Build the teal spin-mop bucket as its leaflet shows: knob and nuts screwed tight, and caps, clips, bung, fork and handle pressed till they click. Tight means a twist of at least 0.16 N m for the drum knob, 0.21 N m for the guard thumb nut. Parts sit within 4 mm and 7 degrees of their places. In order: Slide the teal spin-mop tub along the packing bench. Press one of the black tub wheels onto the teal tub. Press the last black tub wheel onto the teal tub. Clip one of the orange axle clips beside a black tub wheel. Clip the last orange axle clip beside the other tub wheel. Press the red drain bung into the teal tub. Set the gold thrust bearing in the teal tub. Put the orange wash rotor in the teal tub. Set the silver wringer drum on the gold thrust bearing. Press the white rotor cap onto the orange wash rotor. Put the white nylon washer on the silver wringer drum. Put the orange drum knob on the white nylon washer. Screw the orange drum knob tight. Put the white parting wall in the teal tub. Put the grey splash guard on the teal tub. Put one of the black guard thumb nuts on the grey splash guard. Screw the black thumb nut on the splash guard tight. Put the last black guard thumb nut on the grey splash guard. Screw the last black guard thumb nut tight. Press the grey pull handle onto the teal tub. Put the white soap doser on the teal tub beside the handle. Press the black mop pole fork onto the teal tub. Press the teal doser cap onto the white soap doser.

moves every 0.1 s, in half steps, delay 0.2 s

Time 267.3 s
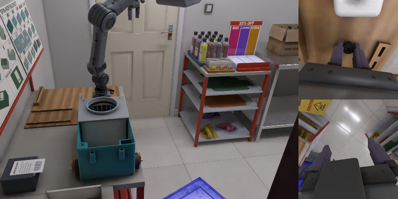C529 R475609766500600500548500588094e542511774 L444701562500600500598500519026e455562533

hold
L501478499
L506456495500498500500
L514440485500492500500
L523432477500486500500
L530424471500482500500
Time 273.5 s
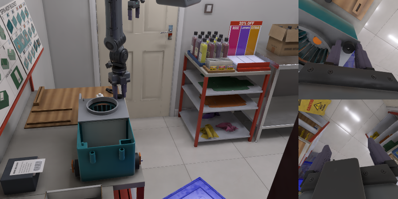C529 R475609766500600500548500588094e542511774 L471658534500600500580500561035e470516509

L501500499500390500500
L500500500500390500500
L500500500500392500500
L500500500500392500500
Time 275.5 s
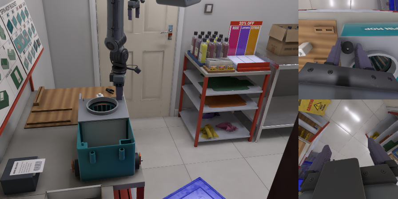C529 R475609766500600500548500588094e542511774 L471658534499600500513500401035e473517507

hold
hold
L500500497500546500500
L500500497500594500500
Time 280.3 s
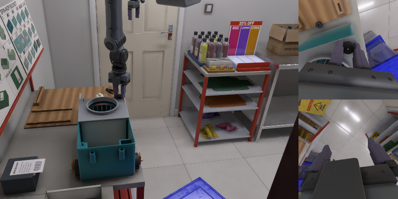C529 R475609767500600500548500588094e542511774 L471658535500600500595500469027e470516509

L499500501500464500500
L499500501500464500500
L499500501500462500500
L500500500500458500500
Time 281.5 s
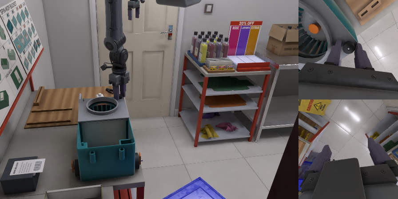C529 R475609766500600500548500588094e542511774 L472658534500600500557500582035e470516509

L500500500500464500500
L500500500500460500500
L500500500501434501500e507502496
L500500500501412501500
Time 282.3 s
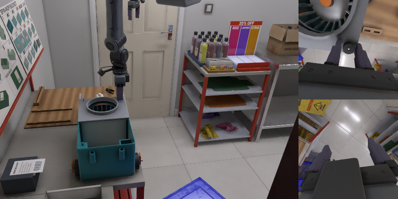C529 R475609766500600500548500588094e542511774 L471658534499600500477500597035e471517508

L500500500500464500500
L501500501500464500500
L499500501500464500500
L500500500501464499500
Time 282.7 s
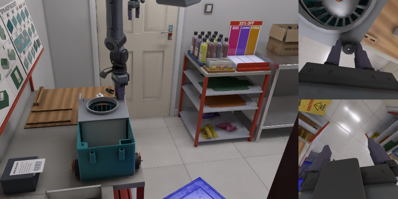C529 R475609766500600500548500588094e542511774 L472658534499600500450500587035e471517508

L500500500500466500500
L501500499500466500500
L500500500500464500500
L499500499500458500500
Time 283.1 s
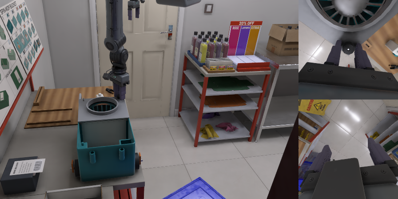C529 R475609766500600500548500588094e542511774 L471658534499600500428500570035e471517508

L500500500500434500500
L501500501500406500500
L501500501500394500500
L500500500500396500500e507502496
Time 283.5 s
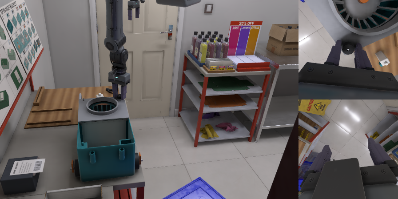C529 R475609766500600500548500588094e542511774 L471658534500600500407500538035e471517508

L500500500500422500500
L500500500501450501500
L500500500500462500500
L499500499500464500500
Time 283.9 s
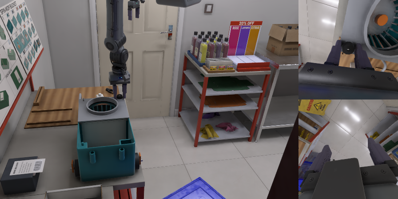C529 R475609766500600500548500588094e542512774 L472658535500600500406500467035e472517508

L497500500500466500500
L500500500500460500500
L499500501500434500500
L500500500500412500500
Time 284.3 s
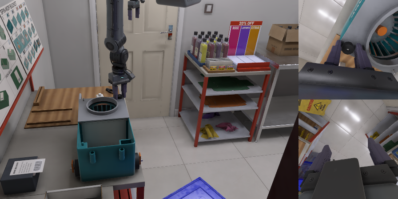C529 R475609766500600500548500588094e542511774 L472658534500600499419499442035e472517508

L500500500501424501500
L500500500501450501500
L500500500501462499500
L500500500501464499500
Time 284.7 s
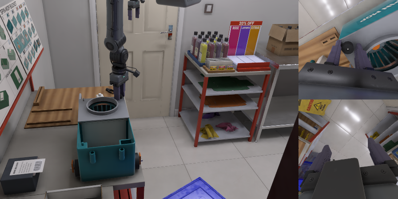C529 R475609766500600500548500588094e542511774 L471658534499600500461499408035e472517508

L500500500500464500500
L500500500500460500480
L501500501500434500500
L500500500500414500500
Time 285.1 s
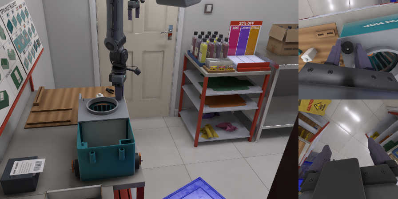C529 R475609766500600500548500588094e542511774 L471658534500600500489500401035e472517508

L500500500500440500500
hold
hold
hold
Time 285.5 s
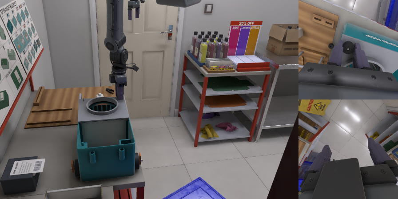C529 R475609766500600500548500588094e542511774 L471658535500600500538500407027e472517508

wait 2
L501500499500546500500e507504496
L501500499500592500500
L501500499500608500500
L501500499500610500500
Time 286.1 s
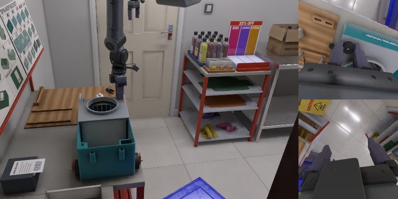C529 R475609766500600500548500588094e542511774 L471658535499600500525500403027e473517508

L501500499499610501500
L501500499499608501500
L501500499500608500500
L501500499499610501500
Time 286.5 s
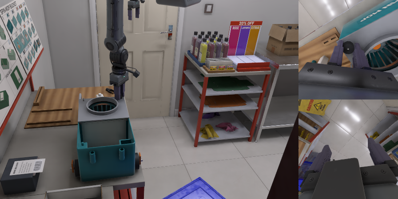C529 R475609766500600500548500588094e542511774 L471658535500600500445500416027e472517508

L500500497499610501500
L500500497499610501500
L500500497499608501500
L500500497499608501500
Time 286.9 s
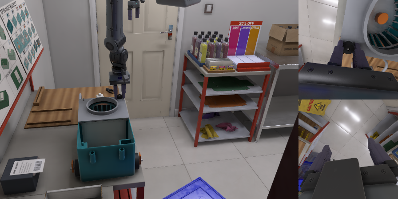C529 R475609766500600500548500588094e542511774 L471658535500600501401500485027e471517508

L500500497499608501500
L500500497499608501500
L500500497499610501500e501502499
L500500497499610501500
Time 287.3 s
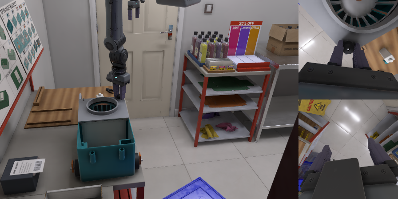C529 R475609766500600500548500588094e542511774 L471658535500600500422500563027e471517509

L500500497501608501500
L500500497501608501500
L499500499501608501500
L499500499500610500500
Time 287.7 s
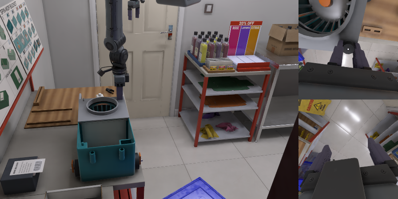C529 R475609767500600500548500588094e542511774 L472658535500600500495500600027e471517509

L500500500500610500500
L500500500500608500500
L501500499500608500500
L501500499500610500500e506502497
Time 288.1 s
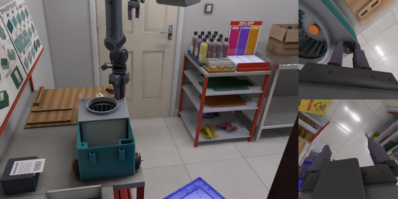C529 R475609766500600500548500588094e542511774 L471658535500600500571500571027e470517509

L501500499500610500500
L500500500500602500510
L501500499500562500508
L501500499500514500500
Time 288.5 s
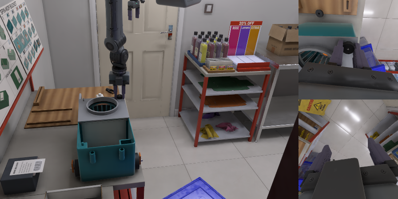C529 R475609766500600500548500588094e542512774 L471659535499600500600501495027e470517509

L501500499500458500500
L500500500500412500500
L499500501500394500500
L499500501501392501500
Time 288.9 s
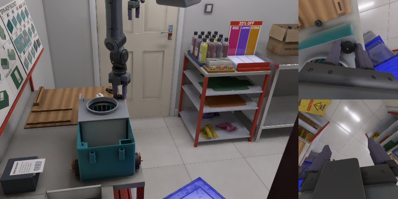C529 R475609766500600500548500588094e542512774 L472659534500600500598500482037e470517509

L500500500501390501500
L500500500500390500500
L499500501500392500500
L499500501500392500500
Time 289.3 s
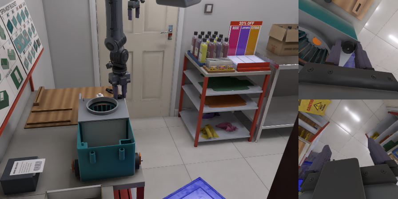C529 R475609766500600500548500588094e542512774 L472659534499600500580500560035e470517509

L500500500500392500500
L500500500500392500500
L500500500500390500500e509502495
L500500500500390500500
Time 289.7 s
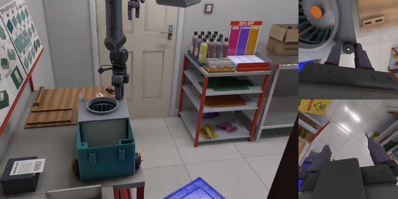C529 R475609766500600500548500588094e542512774 L471659535500600500509500600035e470517509

L500500500501392501500
L501500499500392500500
L501500499500392500500
L500500500500392500500
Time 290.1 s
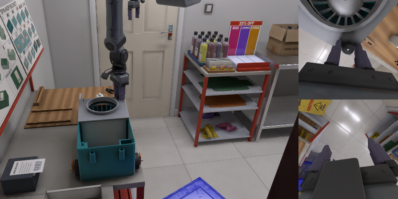C529 R475609766500600500548500588094e542511774 L471659535499600500432499573035e471517508

L500500500501390499500
L500500500500392500500
L500500500500392500500
L501500501500392500500
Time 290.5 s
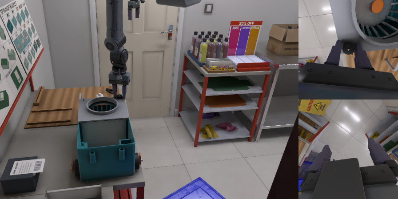C529 R475609766500600500548500588094e542511774 L471659534500600500400500498035e471517508

L500500500500390500500
L500500500500390500500
L497500500501392501500e507502496
L499500501501392501480
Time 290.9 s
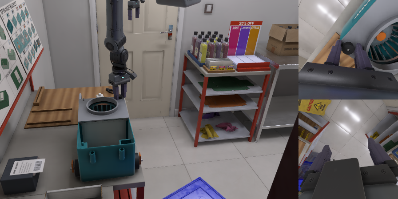C529 R475609766500600500548500588094e542511774 L472659534500600500434500425035e472517508

L500500500500392500500
L500500500500398500500
L500500500500438500500
L500500500500480500500
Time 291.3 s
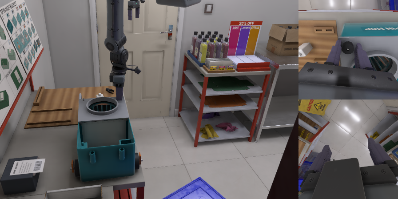C529 R475609766500600500548500588094e542511774 L472659534500600500512500401035e473517508

L501500499
hold
hold
L501500499500546500500
L501500499500594500500
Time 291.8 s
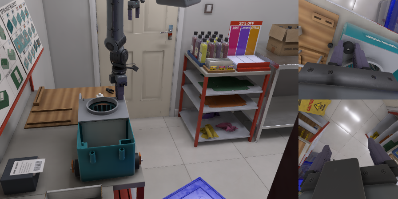C529 R475609766500600500548500588094e542511774 L471659535499600500539500408026e473517508

L501500499500608500500
L501500499499608499500
L501500499499608499500
L501500499499610499500
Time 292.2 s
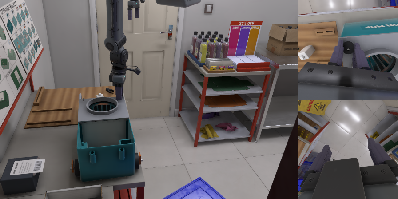C529 R475609766500600500548500588094e542511774 L471659535499600500484500401026e472517508

L501500499499610499500e503500497
L501500499497608500500
L500500497499608501500
L500500497499608501500
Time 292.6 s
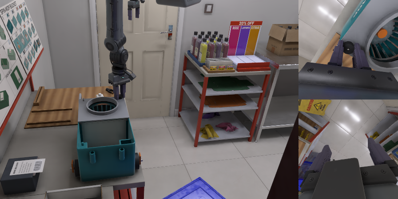C529 R475609766500600500548500588094e542511774 L471659535500600500416500446026e472517508

L500500497499610501500
L500500497499610501500
L500500497499608501500
L500500497499608501500
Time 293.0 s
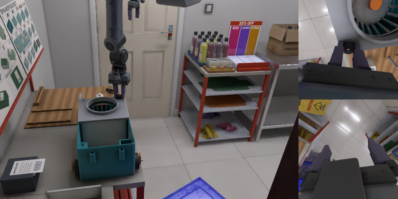C529 R475609766500600500548500588094e542511774 L471659535500600501404500526026e471517508

L500500497499608501500
L500500497499608501500
L500500497500610503500
L499500499500610503500
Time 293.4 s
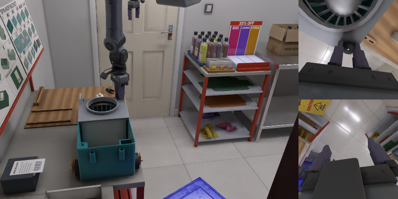C529 R475609767500600500548500588094e542511774 L472659535500600500455500589026e470517509

L499500499500608500500e503500497
L499500499500608500500
L499500499500608500500
L500500500500608500500
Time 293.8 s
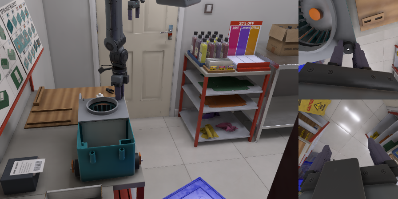C529 R475609766500600500548500588094e542511774 L472659535500600500536500593026e470517509

L500500500500608500500
L500500500500610500500
L500500500500610500500
L500500500500600500510
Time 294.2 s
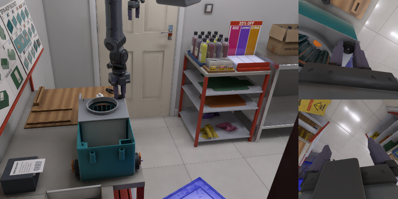C529 R475609766500600500548500588094e542511774 L471659535500600500593500536026e470517509

L500500500500562500509
L501500499500516500500
L501500499500458500500
L501500499500412500500
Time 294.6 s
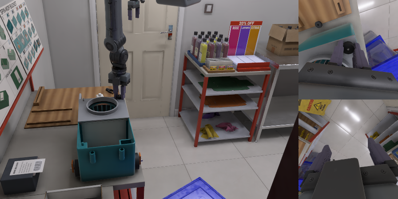C529 R475609766500600500548500588094e542511774 L471659535500600500595500469026e469517509

L499500501500394500500
L499500501500390500500e507502496
L500500500501390501500
L500500500501392501500
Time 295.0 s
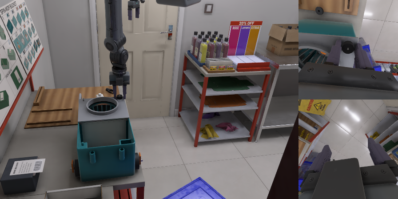C529 R475609766500600500548500588094e542511774 L472659534500600500598500522035e469517509

L500500500500392500500
L499500501500392500500
L500500500500392500500
L500500500500390500500
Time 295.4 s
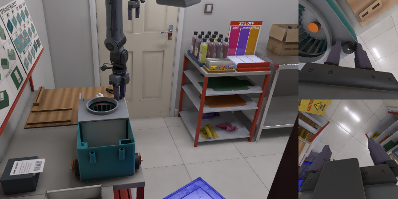C529 R475609766500600500548500588094e542512774 L472659534500600500549500587035e470517509

L500500500500392500500
L500500500500392500500
L500500500500392500500
L500500500500392500500
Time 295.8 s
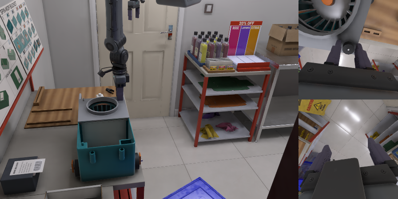C529 R475609766500600500548500588094e542512774 L471659534500600500468500595035e470517509

L500500500500390500500e509502495
L500500500500390500500
L500500500500392500500
L501500499500392500500
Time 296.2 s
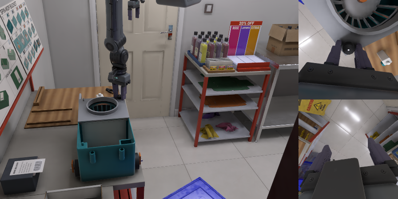C529 R475609766500600500548500588094e542512774 L472659534500600500408500539035e471517508

L500500500501392501500
L500500500501390501500
L500500500501390499500
L500500500501392499480
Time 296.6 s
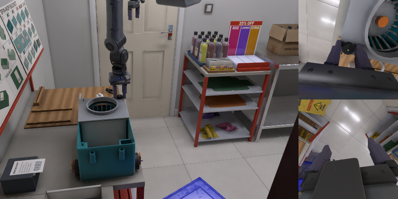C529 R475609766500600500548500588094e542512774 L471659535499600500409499458035e472517508

L500500500500392500500
L500500500500400500500
L500500500500438500500
hold
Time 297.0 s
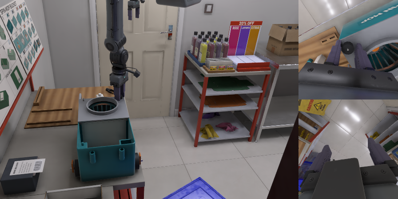C529 R475609766500600500548500588094e542512774 L472659534500600500471500404035e472517508

hold
hold
hold
hold
L499500499500546500500
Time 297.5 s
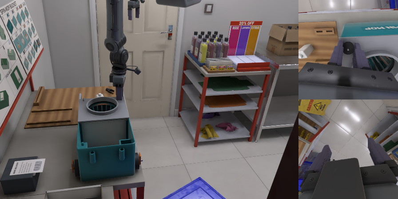C529 R475609766500600500548500588094e542512774 L472659535500600500498500400027e472517508

L499500499500592500500
L499500499500608500500
L499500499500610500500e501502499
L500500500500608500500
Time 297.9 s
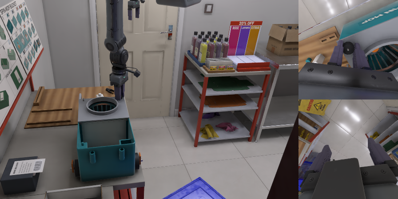C529 R475609766500600500548500588094e542512774 L472659535500600500454500411027e472517508

L500500500499608501500
L500500500499610501500
L500500500499610501500
L500500500499608501500
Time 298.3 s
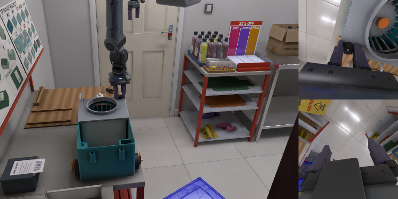C529 R475609766500600500548500588094e542511774 L471659535500600500403500474027e471517508

L500500500499608501500
L500500500499608501500
L501500499499608501500
L501500499499608501500
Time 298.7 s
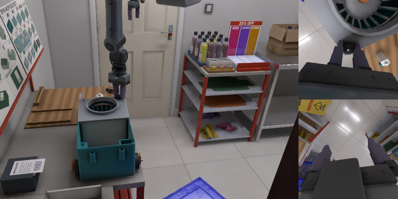C529 R475609766500600500548500588094e542511774 L471659535500600500416500555027e471517509

L501500499499610501500e503500497
L501500499500610500500
L501500499500608500500
L501500499500608500500
